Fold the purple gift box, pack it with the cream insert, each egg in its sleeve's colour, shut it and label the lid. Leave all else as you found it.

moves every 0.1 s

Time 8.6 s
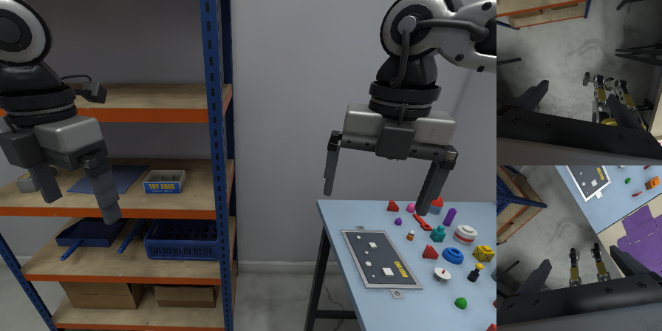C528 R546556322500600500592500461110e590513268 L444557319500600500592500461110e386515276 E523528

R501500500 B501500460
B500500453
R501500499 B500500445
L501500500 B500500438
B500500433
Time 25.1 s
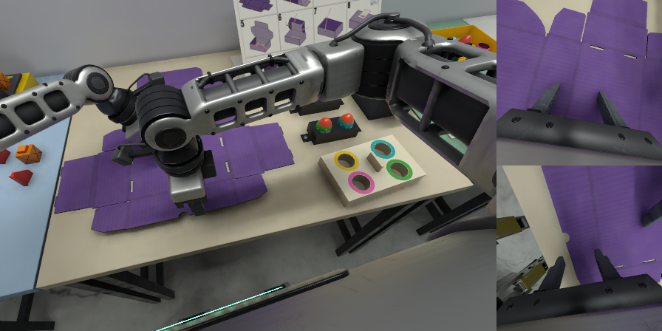C557 R477612299499600505477495597056e546552321 L460620341550586512524500403070e403556271 E483557

hold
hold
hold
hold
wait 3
R499501502
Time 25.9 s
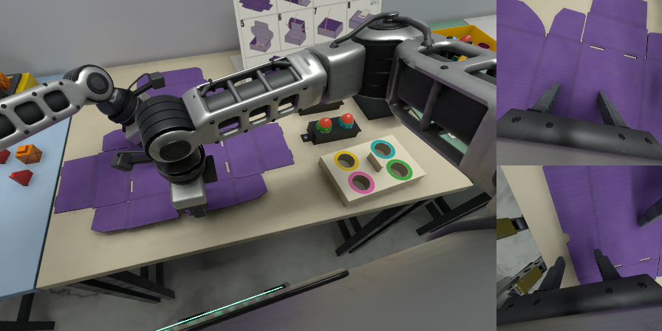C557 R477612300498600507477493597056e546551321 L460620341550586512524500403070e403556271 E483557

hold
hold
hold
R500516502
R501528504500499500500
R500522507
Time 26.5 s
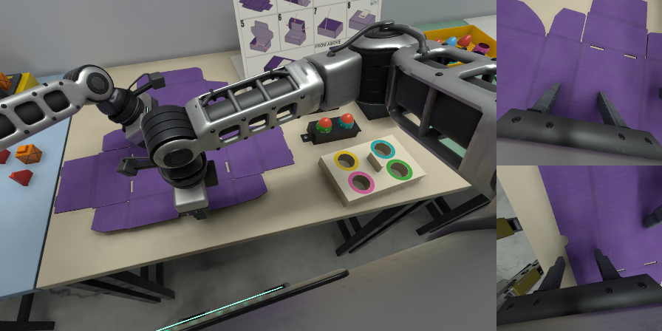C557 R477618300498600507476493597056e546554320 L460620341550586512524500403070e403556271 E483557

R498505511
R498492510
R497484511
R496480516
R495479520
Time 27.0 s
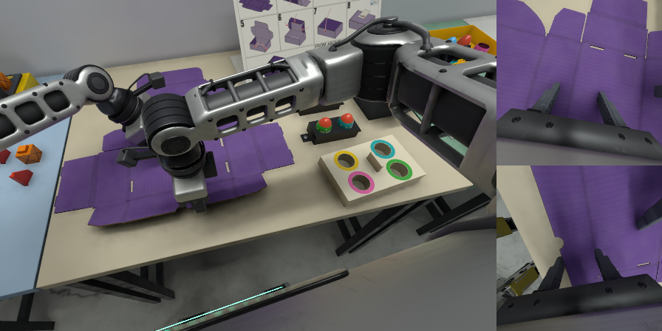C557 R476614304498600506476494597057e546552321 L460620342550586513524500403070e403556272 E483557

R495481523
R494484526
R493489528
R493494530
R493499528
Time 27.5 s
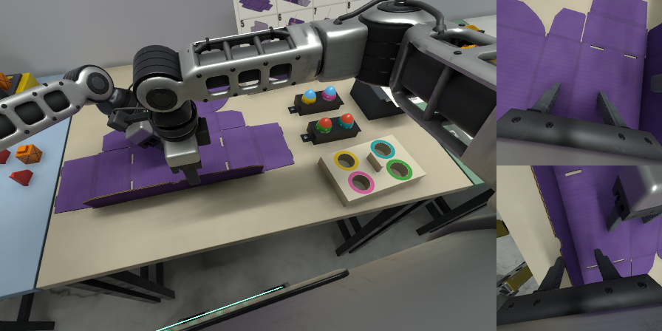C557 R474607315498600506476494597056e546547322 L460620342550586513524500403070e404556271 E483557

R494501527
R494504525e496497500 L500513498
R495506522e495497500 L500511499
R496506516
R498503511
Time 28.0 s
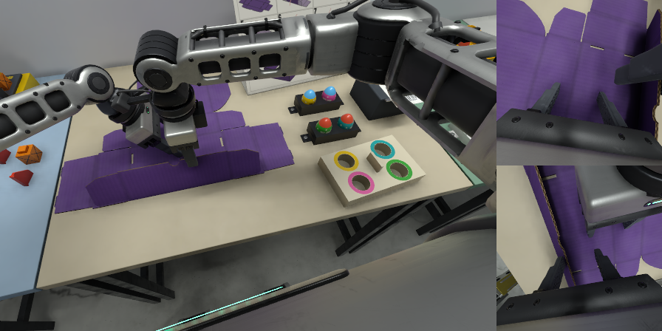C557 R471609326498600506476494597056e544547322 L460621342550586512524500403070e404556272 E483557

R501491503
R507479494
R521478484
R535485476500500500497
R542493472499500500497
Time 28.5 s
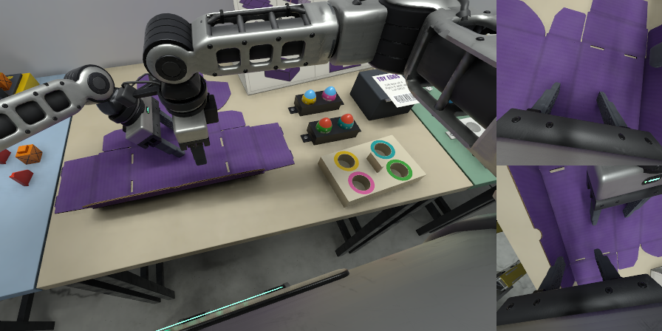C557 R479601320497600507476493597054e552544324 L460621341550586512524500403070e404556272 E483557

R543498470498500501500
R543503469497500501500
R543506469496500501500e541503492
R543507469496500501500e542501490
R540507471496500501500
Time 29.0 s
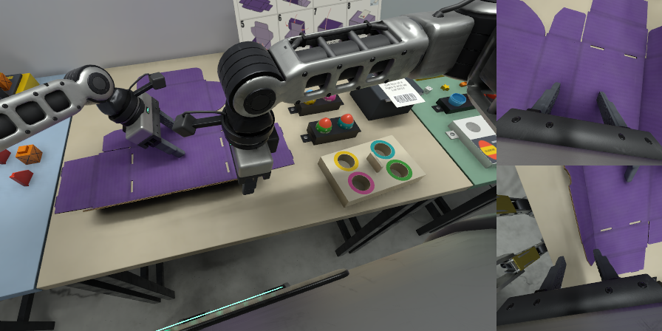C557 R502602304495600503476496597053e575545320 L460621341550586512524500403070e404556271 E483557

R525504482497500501497
R509502494
hold
hold
hold
hold
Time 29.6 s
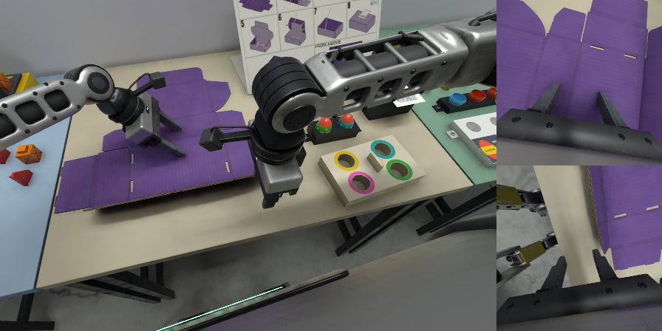C557 R509602299494600501476498597050e581545318 L460620341550586512524500403070e404556271 E483557

R500521501
R500541501
R500545502
R499537504
R498521506
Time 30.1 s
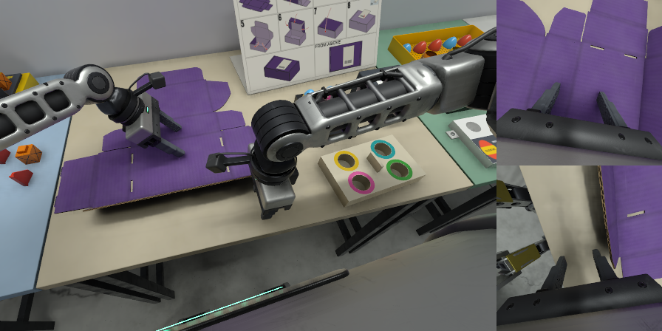C557 R508619300494600500476498597050e581553316 L460620341550586512524500403070e404556271 E483557

R498506509500500500510
R496500513
R495502517500500500522
R495502518
R496501518500500500516
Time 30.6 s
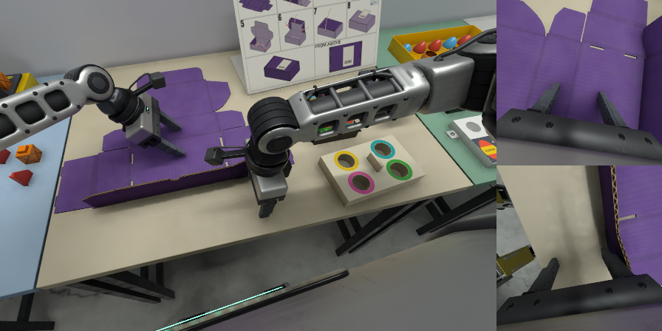C557 R507621306494600501476498597079e580553316 L460620342550586512524500403070e404556272 E483557

R491500517
R484498516500500500505
R478496512e479497508
R475496508e476497508
R474497506
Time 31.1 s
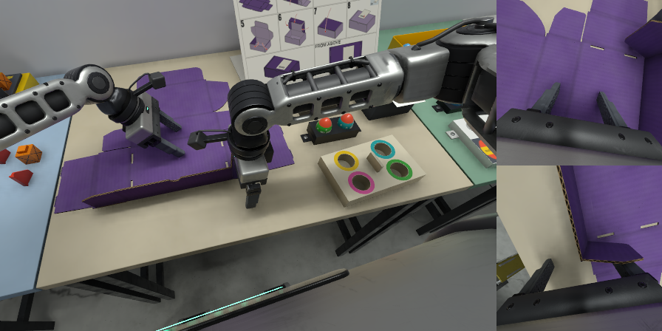C557 R498619313494600501476498597100e572552319 L460621341550586512524500403070e404556271 E483557

R475498507500500500486
R475498506
R476498504499500500477
R480497502
R485496501500500501468
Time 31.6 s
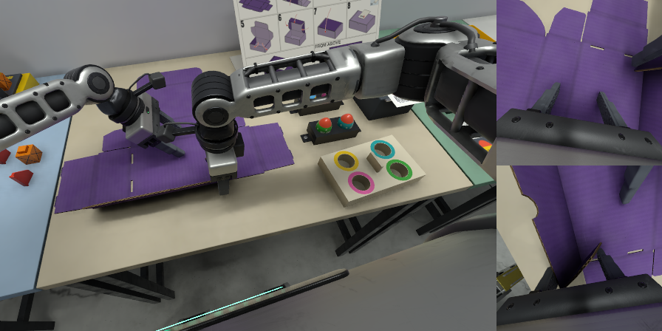C557 R486618315495600500476499597064e560553321 L460621341550586512524500403070e404556271 E483557

R490496500
R494498500500500500472
R497499500
hold
hold
R499500500500500500497
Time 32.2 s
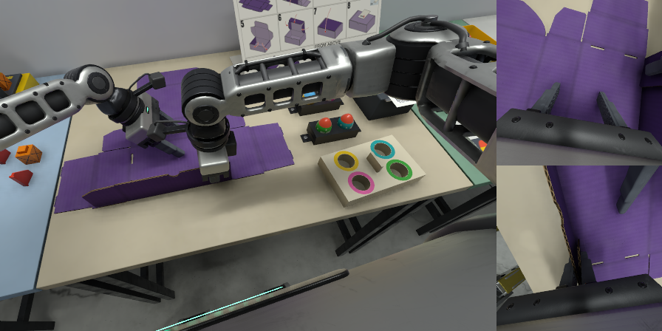C557 R483617315494600501477498597009e558553321 L460621341550586512524500403070e404556271 E483557

hold
R499500500500499500531
R501500500
R506500501499499500540
R516502502499500500538
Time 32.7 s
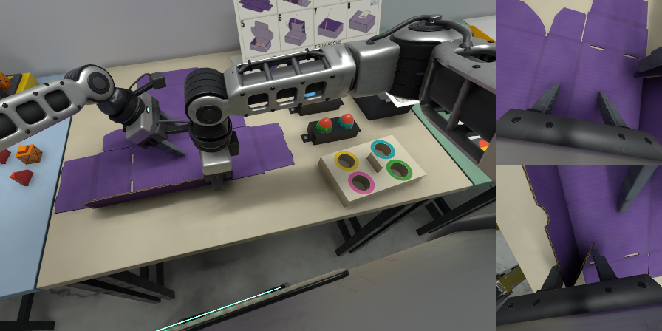C557 R485616315494600501476498597063e559552321 L460621342550586512524500403070e404556272 E483557

R524503502500500500540
R528502499500500500522
R528500499500501500471
R520498518500504500500
R510497541500509500460
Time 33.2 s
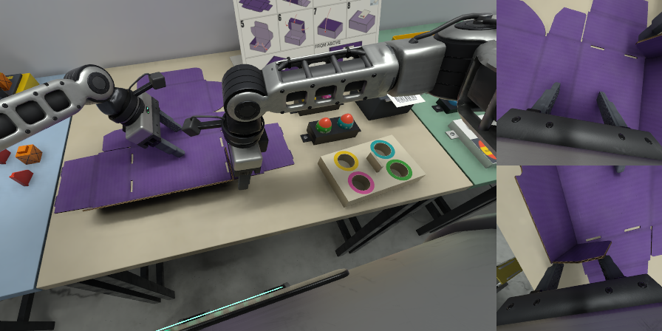C557 R497616319494600502480497598053e572551320 L460621342550586512524500403070e404556272 E483557

R500497552498518500470e499491503
R495498550496527501500
R494499542495531500500
R495501534496533500500
R496502528497534500500
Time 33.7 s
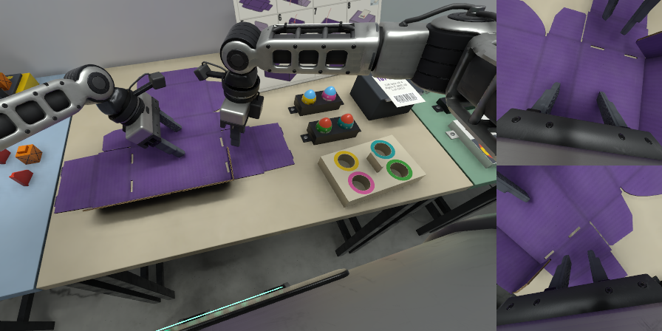C557 R495615342493600498532504595032e568550321 L460621341550586512524500403070e404556271 E483557

R497502525498534500509
R498503524498534499500
R498505525498534499507
R498505525498534500500
R498505525498534500506e486500502
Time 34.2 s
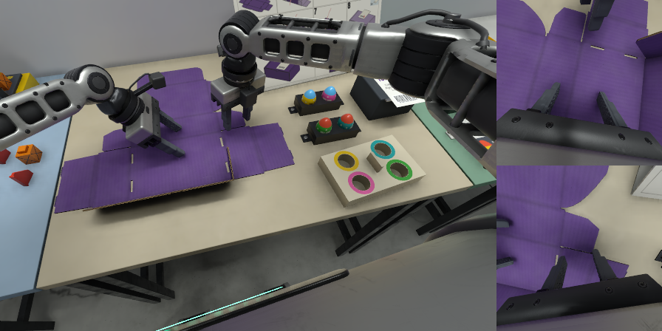C557 R495617354493600498582507557055e562552321 L460621341550586512524500403070e404556272 E483557

R498506525498534499500
R498505524498532499500
R499504515499520500500
R500502506500508500500
R500501501500501500500
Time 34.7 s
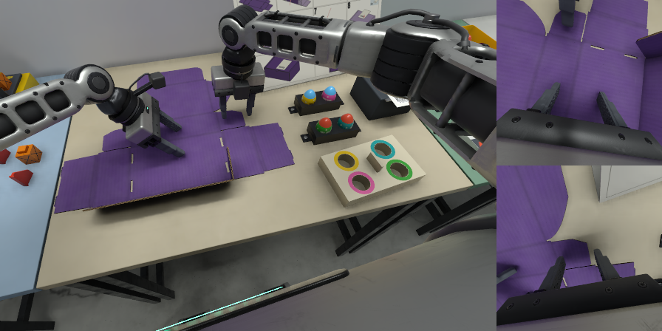C557 R494618362493600499597507523055e556552321 L460621342550586512524500403070e404556272 E483557

hold
R499502501
R498509501
R496516499
R493513498
R490505499
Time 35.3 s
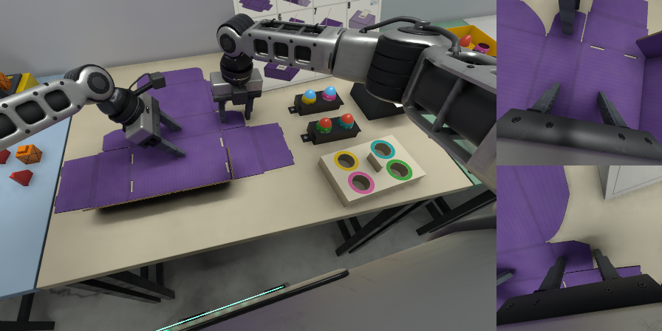C557 R493622361494600499597506523055e554554321 L460621342550586512524500403070e404556272 E483557

R490502499500500499500
R493500499501500498500
R495496499502500492500
R494493499503499484500
R493492499505499479500
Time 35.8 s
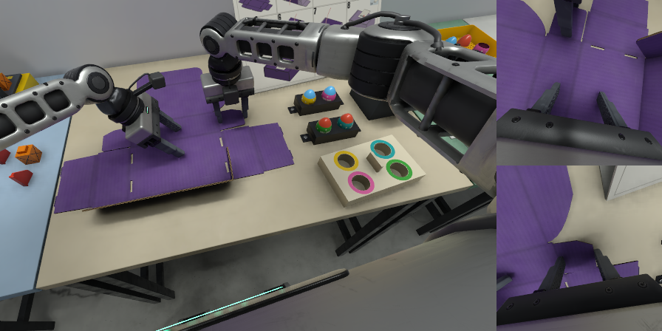C557 R491621361508600502597491523056e545552321 L460621341549586512524500403070e403556271 E483557

R492491499506499477500
R491491498506500476500
R490491498505500478500
R494490499502499491500
R500489500498499506500e520490511
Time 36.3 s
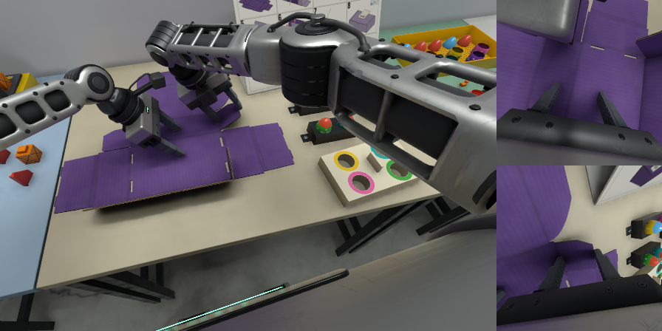C557 R489615361544589511587455521055e523549315 L461621342550586512524500403070e404556272 E483557

R506491502495500519500
R508493503493501527505
R505497503492500531500
R503500502493500530500
R502501501495500519500
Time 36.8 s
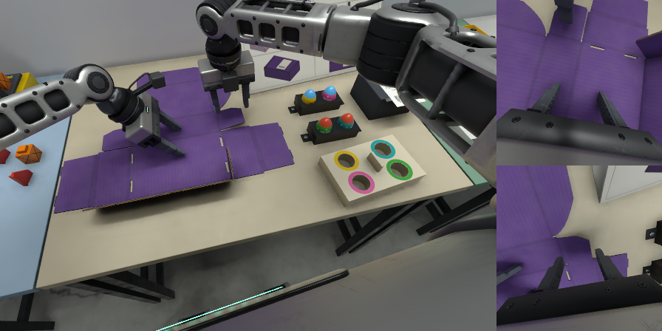C557 R492612361500600501597500524060e552549322 L460620341550586512524500403070e404556271 E483557

R501501501498500508500
hold
hold
hold
hold
R500517501
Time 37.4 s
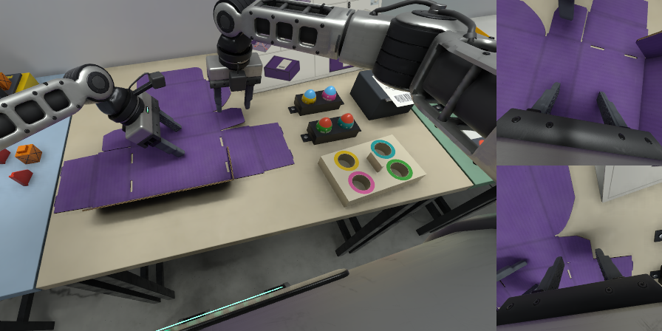C557 R492612361493600499597507524060e556550322 L460620342550586512524500403070e404556272 E483557

R500531501
R496524500
R491505500
R488489499e493491502
R487480498
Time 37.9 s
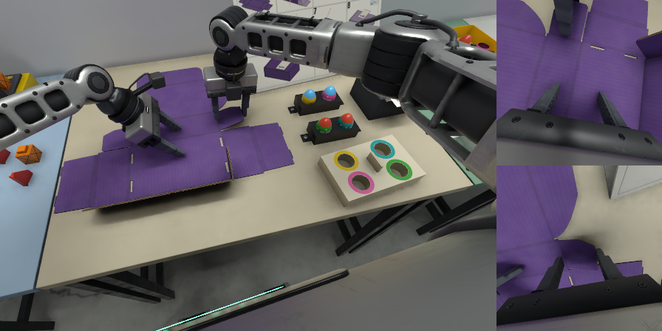C557 R489617361494600499597506523060e552552321 L460621342549586512524500403070e403556271 E483557

R481476496
R476478495
R471483493
R469490493
R469496494
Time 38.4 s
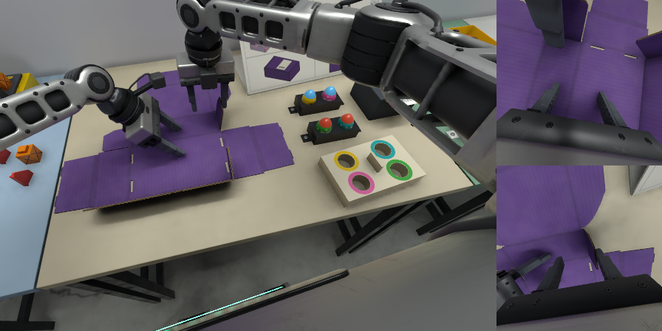C557 R477608358493600499597507524060e544548322 L460621342550586512524500403070e404556272 E483557

R471501494500500501485
R477507495499500505500
R483513497497500509487
R489519499496500512500
R493522499497500513495
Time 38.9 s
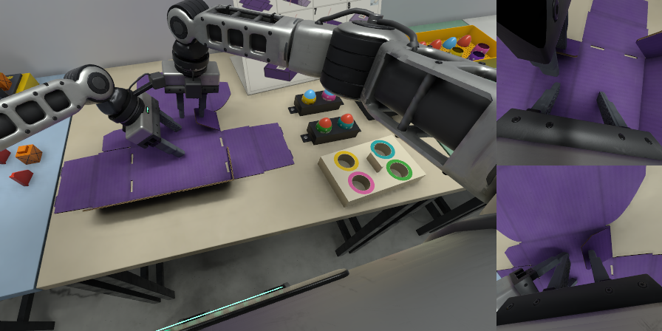C557 R467613355480598495595521523030e538551320 L460621342550586512524500403070e404556272 E483557

R497521500497500513500
R498517501497500512500
R499511501498500507500
R501503501500500502505
R504493499501500497500e505492504
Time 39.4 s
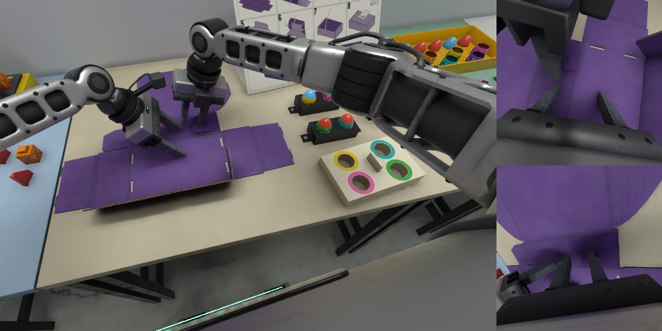C557 R466618355467594493591534523035e543558319 L460621342550586512524500403070e404556272 E483557

R508484496502500494500
R512482489506500494500
R515488480510500495505 L499508498
R514494475512501497500 L495493496500500504500
R510498474512501497517 L488476491499500506500
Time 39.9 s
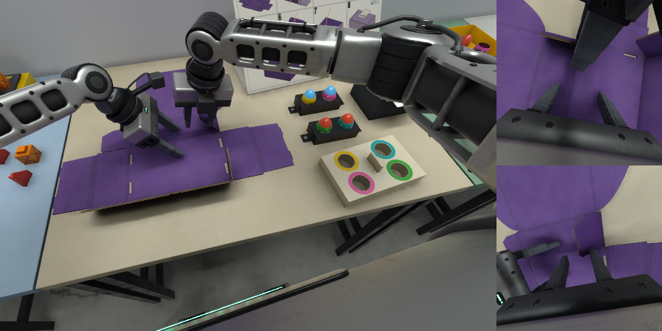C557 R473611345475597508594522526054e554553320 L459618340547588512524500403070e403555270 E483557

R502503479510501494500 L475467483499499510500
R496507488509502492518 L464472473499499514500e472470484
R492510493508502490500 L461479467498500515500e472471479
R493511494507502490505 L465481463498500515490
R495515495505502492500 L471483458498500514500
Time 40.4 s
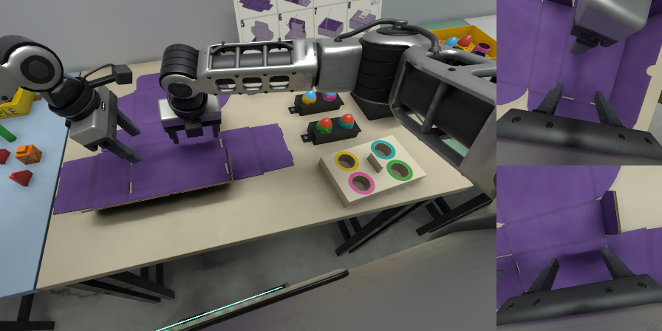C557 R471616340491597524597503524080e548554320 L442605324524597510524504403060e389541261 E483557

R498520497503501495500 L477485453498500512491
R499522498 L482488450498500510500
R500520500e497507497 L485491448498500509500
R500513500500500500500e498503499 L489496447497500507500
R500514500 L493503447496500505500
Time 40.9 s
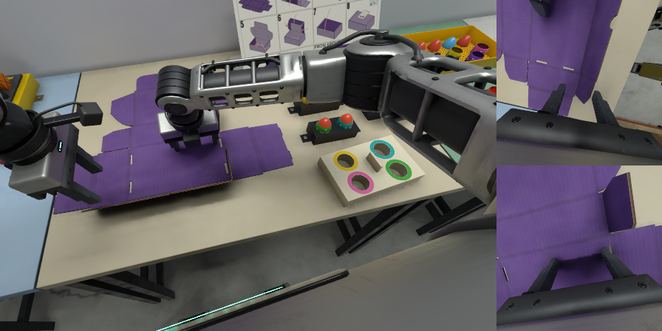C557 R470621340494596526597500524080e544556320 L433600298508599507524505403051e379535246 E483557

L496507447496500503500e490497470
L498508450496500502500
L499506469
hold
L500501500499500500500
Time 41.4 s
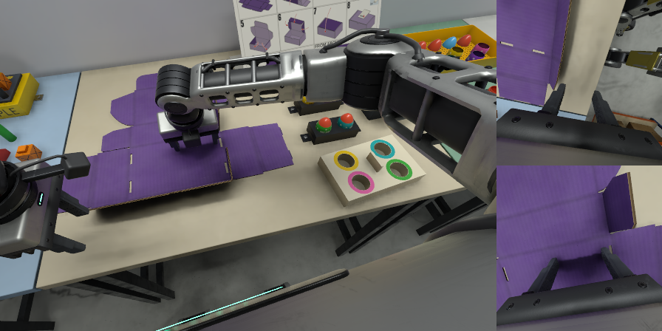C557 R470621340494596526597500524080e544556320 L433602281505600504524503403051e375535234 E483557

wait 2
L499501502
hold
L499501503
L498502503
L498502503
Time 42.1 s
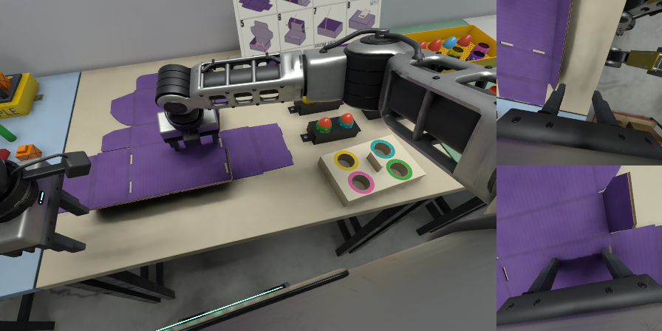C557 R470621340494596526597500524080e544556320 L433603281505600504524502403051e375535234 E483557

hold
hold
L498521497
L497541494
L497546496
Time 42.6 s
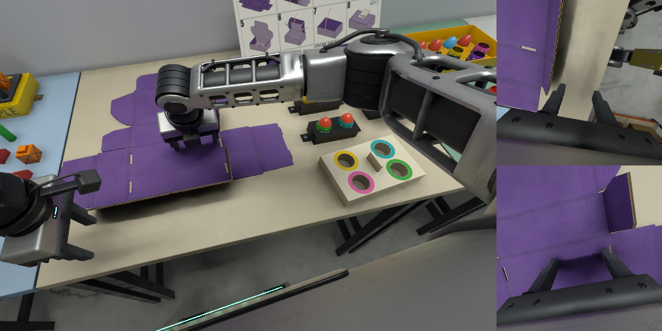C557 R470621340494596526597500524080e544556320 L432613279505600503524502403051e375538234 E483557

L498537503
L498519509
L497504514500500500509
L496500518
L496504519500500500529
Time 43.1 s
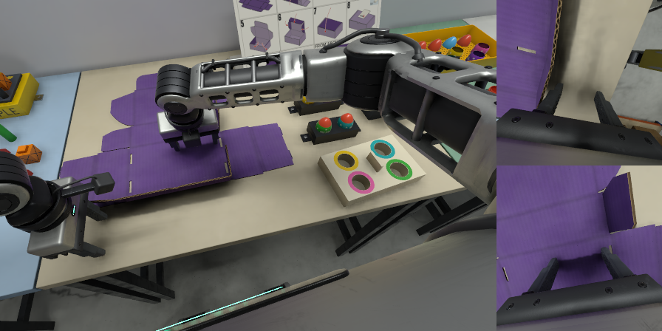C557 R470621340494596526597500524080e544556320 L431620285505600503524502403074e377542237 E483557

L495504518
L496502517500500500515
L500500519
L507499522500500500506e508499521
L514497522
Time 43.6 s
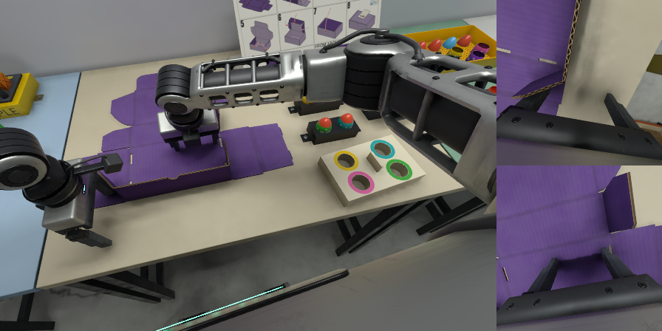C557 R470621340494596526597500524080e544556320 L432621295505600504524503403100e379543244 E483557

L518496519
L519496517
L518498517499500500486
L519498518
L520498516500501500472
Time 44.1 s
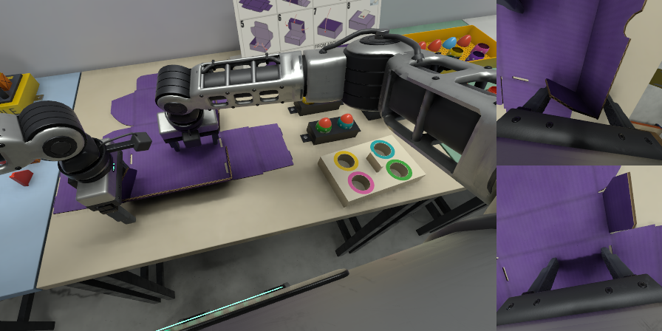C557 R470621340494596526597500524080e544556320 L442618303504600503524502403072e386544256 E483557

L517497512
L512497507500500499490
L508497504500500499468
L505498503500500500490
L502499502500500500490
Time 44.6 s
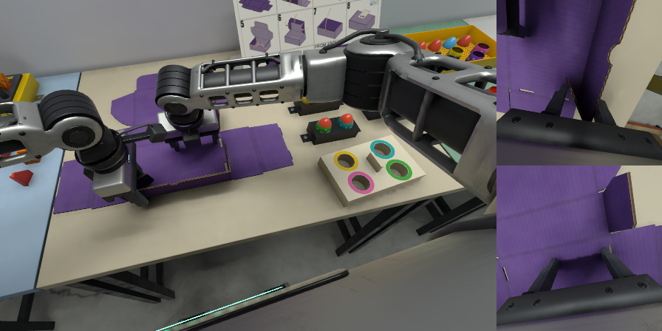C557 R470621340494596526597500524080e544556320 L447617306504600504523503403042e389544261 E483557

L500501501500500500462
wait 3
L499502501499500500497
hold
L499502500499500500531
L496502500
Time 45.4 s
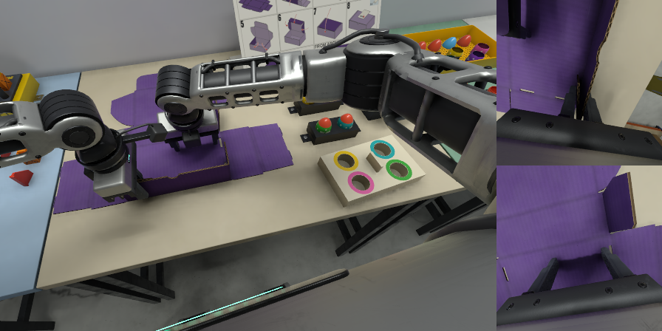C557 R470621340494596526597500524080e544556320 L447617305504600504524503403029e389544262 E483557

L493502498499500500540
L485502495500500499536
L479503491500500499540
L475502487499500500522e485492479
L476500488499500500466
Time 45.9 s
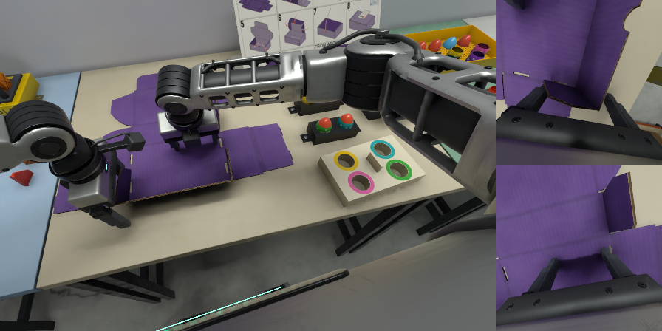C557 R470621340494596526597500524080e544556320 L438617301505600504524502403098e384543254 E483557

L474497508501496500500
L472497532501490500460
L475497546499481499469
L482499547496474497500
L487500540496469497500
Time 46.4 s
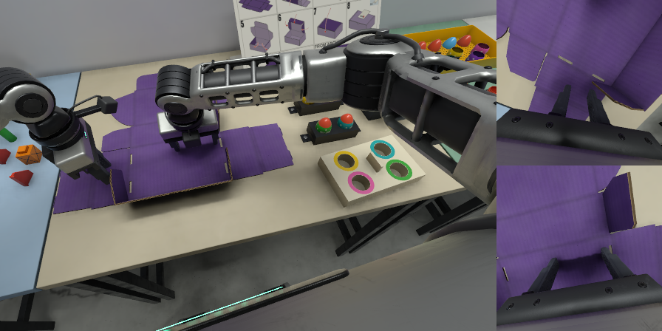C557 R470621340494596526597500524080e544556320 L426615318506600503553499415031e385542256 E483557

L489501533497467498503
L490502527497466499500e511500515
L490503524497466499506
L490504524498466500500
L490505523498466500507
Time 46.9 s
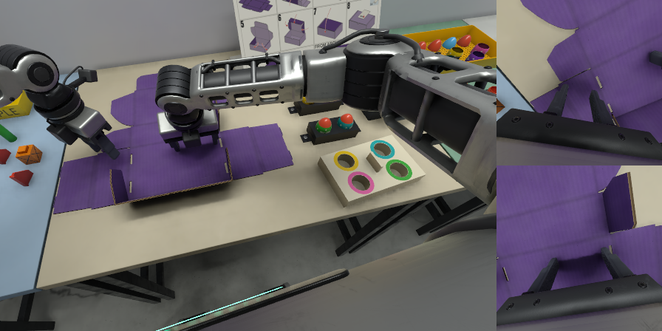C557 R470621340494596526597500524080e544556320 L421616331506600502592495462048e392543265 E483557

L490506523498466500500
L490506523498466499507
L490506524498466499500
L490506522498468499500e517501516
L494504514498480500500e512500510
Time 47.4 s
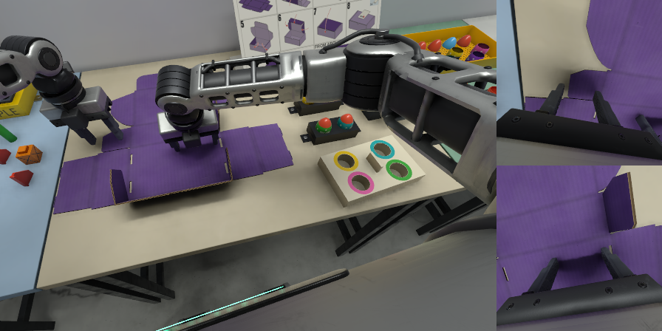C557 R470621340494596526597500524080e544556320 L416619342507600502597493521055e400546272 E483557

L497502506e504498503
L499502502500499500500e500500500
hold
hold
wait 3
L500502500
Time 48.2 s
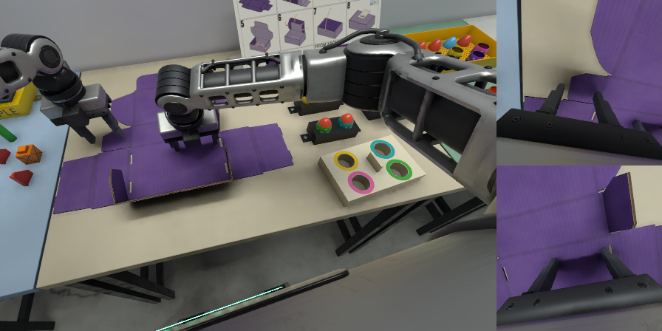C557 R470621340494596526597500524080e544556320 L416618343506600502597493524055e401546273 E483557

hold
hold
hold
L501510502
L504516503
L508514504
